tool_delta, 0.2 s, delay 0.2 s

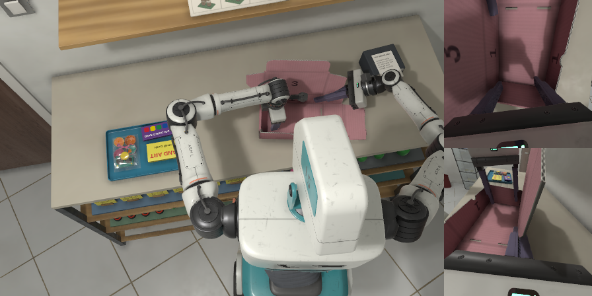R 253 1355 741, -87 49 6, 5 -2 100, 2. L 84 1358 679, -3 98 18, 16 19 -97, 88. Base. Camera 2240, -7 92 38, 100 7 0

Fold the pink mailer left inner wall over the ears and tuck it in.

R497500501501500499498 L491497508516501518501 B500500500
